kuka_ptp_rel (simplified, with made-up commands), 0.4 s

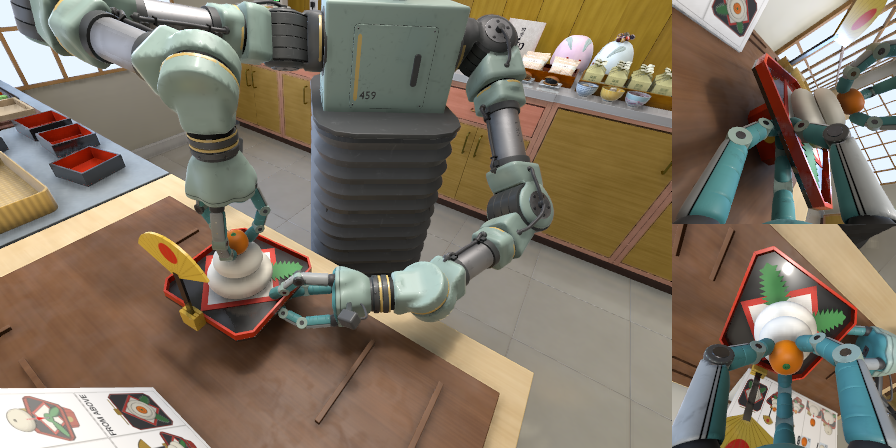R joints 112 58 -112 119 127 -97 31, 422 -292 164, 0 0 -100, 55 83 0, 33, tips 0 -20 145, 22 11 146, -24 15 145. L joints 50 8 -73 72 -58 41 -97, 470 -226 75, -8 -99 -13, -2 -13 99, 0, tips 0 11 145, 5 -5 145, -5 -5 146. Torso joints 347. Base. Camera 816 -183 515, -77 10 -63, 8 100 5

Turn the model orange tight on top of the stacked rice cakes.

R: PTP_REL {A1 5.50, A2 -2.27, A3 -7.86, A4 -0.20, A5 -0.62, A6 6.29, A7 42.39}
R: GRIP(17.9)
R: SET_index({index_x -0.5, index_y 1.7, index_z 0.0})
L: PTP_REL {A1 -0.02, A2 0.02, A3 -0.03, A4 0.09, A5 -0.02, A6 -0.08, A7 0.07}
L: GRIP(38.7)
